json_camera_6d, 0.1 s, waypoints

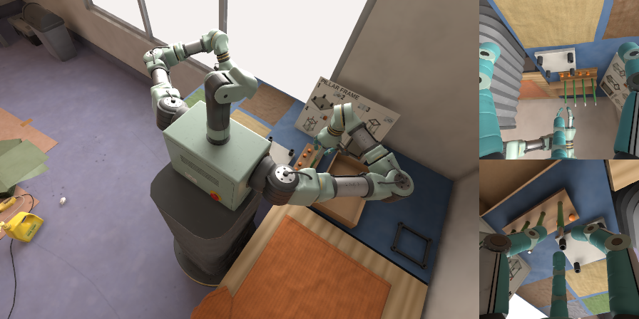R 352 -31 1066, -7 53 85, -100 -8 -4, 35, tips 0 -26 147, 22 13 147, -22 13 147. L -20 -333 1192, 32 79 52, 31 -61 73, 142, tips 0 82 147, 71 -41 147, -71 -41 147. Base. Camera 1875, 7 -53 -85
{"right": {"position": [0.352, -0.031, 1.066], "rotation": [-0.049, 0.846, -0.530, -0.996, -0.080, -0.036], "gripper": 0.035, "thumb": [0.000, -0.026, 0.147], "index": [0.022, 0.013, 0.147], "middle": [-0.022, 0.013, 0.147]}, "left": {"position": [-0.020, -0.333, 1.192], "rotation": [-0.895, 0.075, 0.439, 0.306, -0.612, 0.729], "gripper": 0.142, "thumb": [0.000, 0.082, 0.147], "index": [0.071, -0.041, 0.147], "middle": [-0.071, -0.041, 0.147]}, "base": [0.000, 0.000, 0.000]}

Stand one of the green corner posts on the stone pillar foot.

{"right": {"position": [0.351, -0.026, 1.075], "rotation": [-0.037, 0.850, -0.526, -0.996, -0.072, -0.047], "gripper": 0.036, "thumb": [0.000, -0.026, 0.147], "index": [0.023, 0.013, 0.147], "middle": [-0.023, 0.013, 0.147]}, "left": {"position": [-0.020, -0.333, 1.193], "rotation": [-0.895, 0.069, 0.440, 0.312, -0.609, 0.729], "gripper": 0.142, "thumb": [0.000, 0.082, 0.147], "index": [0.071, -0.041, 0.147], "middle": [-0.071, -0.041, 0.147]}, "base": [0.000, 0.000, 0.000]}
